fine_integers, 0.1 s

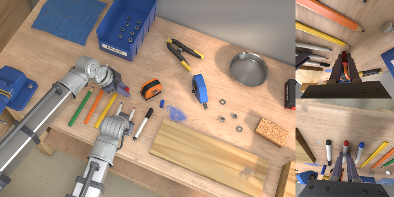R 637 -140 15, 47 0 -88, 1 100 0, 12. L 750 -89 22, 26 -45 -85, 87 50 0, 16. Camera 216 -317 1162, 42 11 -90, 36 -93 5
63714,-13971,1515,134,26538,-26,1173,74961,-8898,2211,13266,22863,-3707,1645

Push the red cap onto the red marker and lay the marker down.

63717,-13988,1884,131,26107,-33,0,74902,-8887,2583,13130,22676,-3935,0
